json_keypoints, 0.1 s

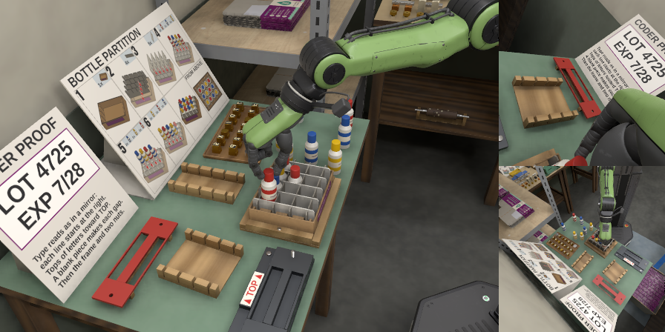R 585 -199 126, 0 -4 -100, 100 -5 0, 6, tips 15 31 124, 16 60 126, 7 44 63, -10 42 56. Base. Camera 808 456 688, -22 -75 -62, -95 31 -5
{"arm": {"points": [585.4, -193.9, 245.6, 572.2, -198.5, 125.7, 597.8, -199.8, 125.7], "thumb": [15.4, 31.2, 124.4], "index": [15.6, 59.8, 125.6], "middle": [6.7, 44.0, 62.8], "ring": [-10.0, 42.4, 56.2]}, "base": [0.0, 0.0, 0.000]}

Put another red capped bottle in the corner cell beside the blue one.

{"arm": {"points": [585.4, -194.0, 220.5, 575.0, -198.9, 100.6, 595.0, -199.7, 100.6], "thumb": [16.9, 43.3, 121.1], "index": [17.5, 48.3, 121.6], "middle": [6.6, 43.9, 63.5], "ring": [-9.9, 41.5, 56.8]}}
